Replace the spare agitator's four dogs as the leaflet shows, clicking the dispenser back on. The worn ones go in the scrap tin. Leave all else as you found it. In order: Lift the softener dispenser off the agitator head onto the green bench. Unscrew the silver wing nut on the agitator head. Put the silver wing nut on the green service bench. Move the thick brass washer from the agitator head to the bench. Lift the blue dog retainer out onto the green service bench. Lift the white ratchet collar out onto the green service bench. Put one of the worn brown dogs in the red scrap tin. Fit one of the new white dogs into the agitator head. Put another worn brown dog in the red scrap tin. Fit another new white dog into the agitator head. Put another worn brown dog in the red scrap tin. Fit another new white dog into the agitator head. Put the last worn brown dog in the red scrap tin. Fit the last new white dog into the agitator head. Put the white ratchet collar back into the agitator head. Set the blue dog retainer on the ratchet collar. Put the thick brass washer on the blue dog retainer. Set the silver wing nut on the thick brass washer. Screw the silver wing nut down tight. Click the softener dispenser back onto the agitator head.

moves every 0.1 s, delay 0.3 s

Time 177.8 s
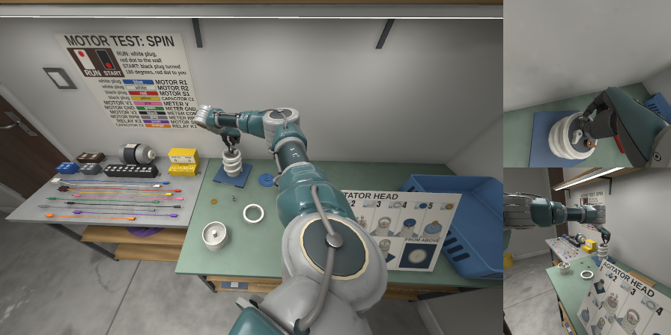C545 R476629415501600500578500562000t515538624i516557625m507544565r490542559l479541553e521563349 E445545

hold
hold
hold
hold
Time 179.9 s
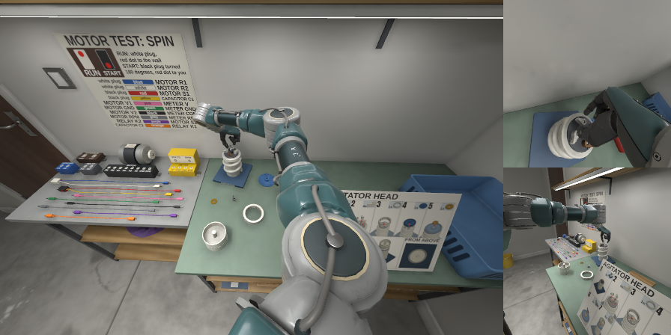C545 R476625415501600500579499561016t515524624i515565626m506543573r490539565l479539558e521562349 E445545

R497496476500532500500e477504498
R497503477500529500500e480505498
R499513485500519500500e485509498
R501517493
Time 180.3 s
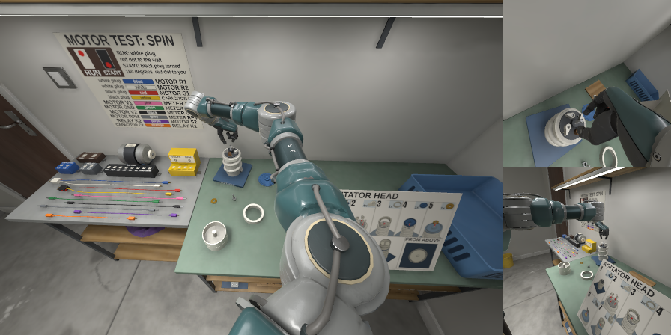C545 R475616409499600500595500532013t515527625i515565626m506544574r490540566l479539559e517559349 E445545

R501513498
hold
hold
hold
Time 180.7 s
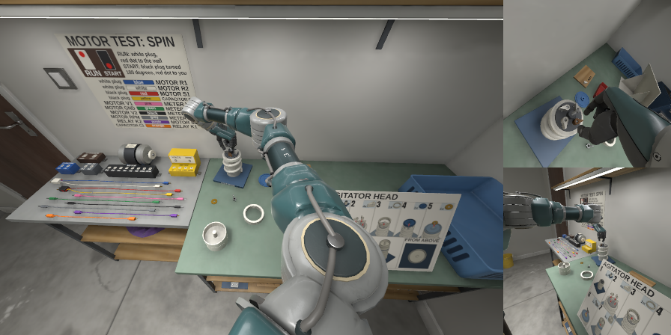C545 R474623404500600500600500510012t515528625i515565626m506544574r490540566l479539559e512563348 E445545

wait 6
R502505498500503499500
R502510498500505499500
R501513498
R501511498500502500500
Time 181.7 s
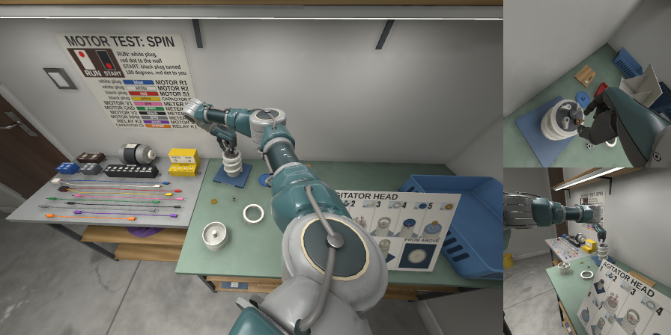C545 R474623404500600500600500510012t515528625i515565626m506544574r490540566l479539559e511563348 E445545

R501510498
R501509498
R500506498
hold
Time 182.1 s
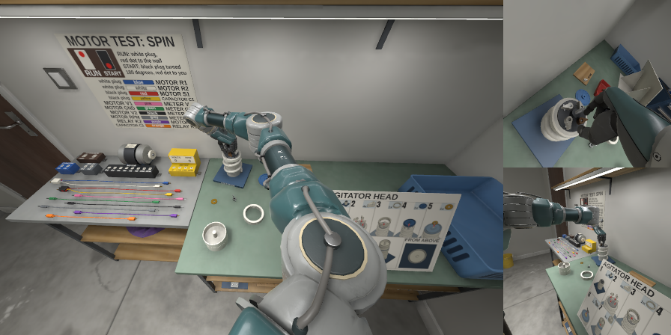C545 R475628404501600500600499505012t515528625i515565626m506544574r490540566l479539559e510566348 E445545

hold
hold
Rt500506500i500493500
hold
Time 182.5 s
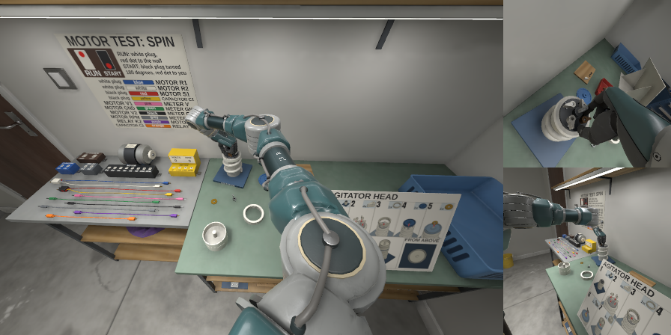C545 R475631404501600500600499505012t515528625i515565626m506544574r490540566l479539559e509567348 E445545

Ri501492500
Rt500506499i501492499
Rt500501500i501491499
Rt500504499i501494498
Rt501508498i502491497m500500497r500501498l500501498
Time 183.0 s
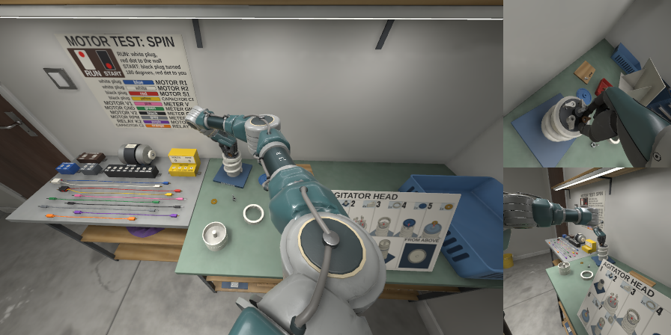C545 R475631404501600500600499505004t515533625i515560626m506544574r490540566l479539559e509567348 E445545

Rt501509497i501492497r500500497l501500497
Rt501507498i501493498m500500497l501501497
Rt501505499m500500497r500500497l501501498
Rt501506498m500500497r500500497l500501498
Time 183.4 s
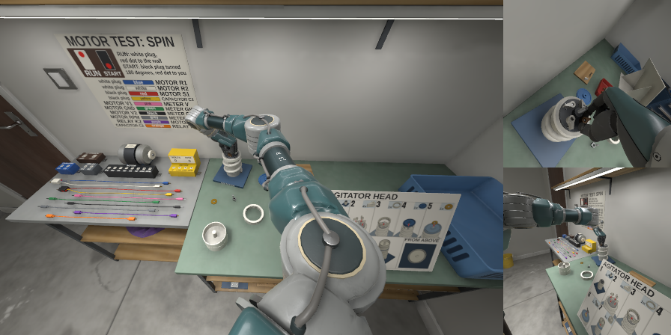C545 R475631404501600500600499505003t515533625i516557626m506544573r490540565l478539559e509567348 E445545

Rt501507498i501492497m500500497
Rm500500497r500501498l500500498
R501497497i501491497l500501498
R501492497m500500498r500501498
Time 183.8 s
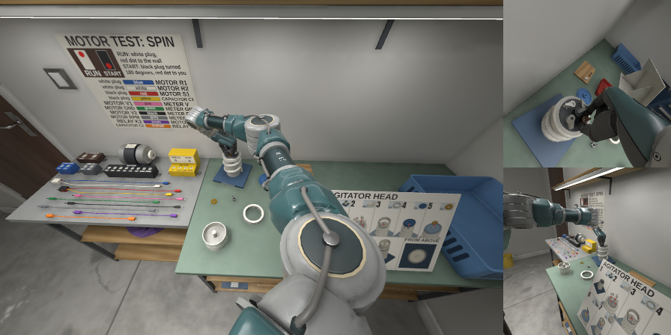C545 R475631404501600500600499505002t515534624i516558627m506544569r490540561l479540555e509567348 E445545

R500487498r499501498
R500483498t500505499i501494498r499501499
R501479498m500500501r500500501l500499501
R502474498
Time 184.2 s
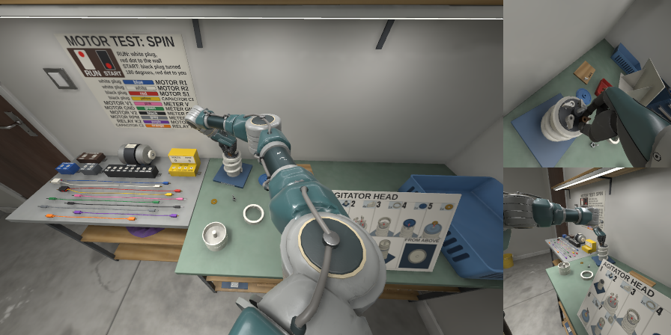C545 R475629404501600500600499505002t516534624i516558626m506544566r490541559l479541553e510566348 E445545

R510471495500499500500m500500502
R522471489e532483503
R537479483500498500500e548480503
R547492478500497500500e556488499
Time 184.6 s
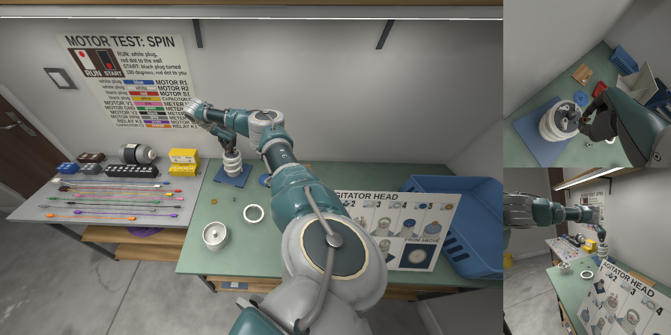C545 R475621404501600500600499505003t516533625i516557626m506544567r490541559l478540554e511563348 E445545

R550505476500497500500e559498494
R549515477500498500500e553503491
R548521478499498500500t500507498i501493498e549504488
R547523478499497500500t500508498m500500499
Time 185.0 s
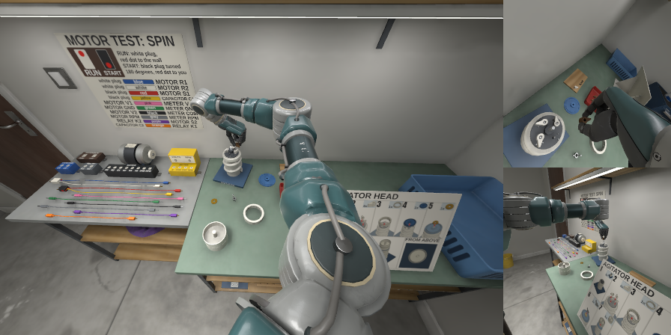C545 R491613397501600500600499509003t516533625i516557626m506544568r490541560l478540554e536557348 E445545

R547524478500497500500m500500498r500501499
R547524478500497500500i501492498l500501499
R547524478t501506498i501493498
R547524479500498500500t501505498i501494498l501500500
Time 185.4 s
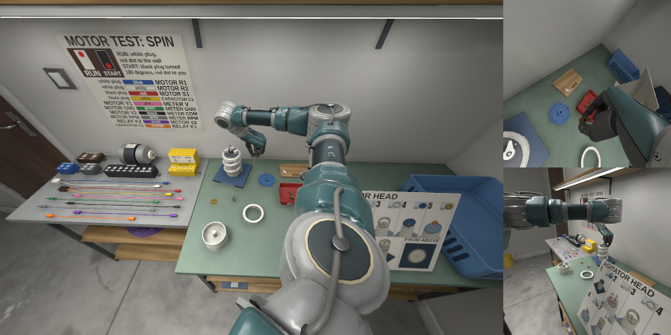C545 R510622388500600500599500512003t515533625i516557626m506544567r490541560l478540554e556558341 E445545

R547524479500497500500m500500501r500499501
R547524478500497500500l501499501
R547524478500497500500e531494476
R547524478500497500500
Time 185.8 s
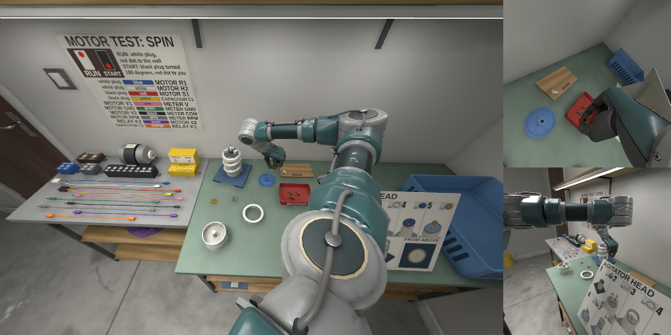C545 R530633379500600500599500516003t515533624i516557626m506544566r490542559l479541553e572556332 E445545

R545524479500497500500
R542525480
R532526485500498500500
R517525492
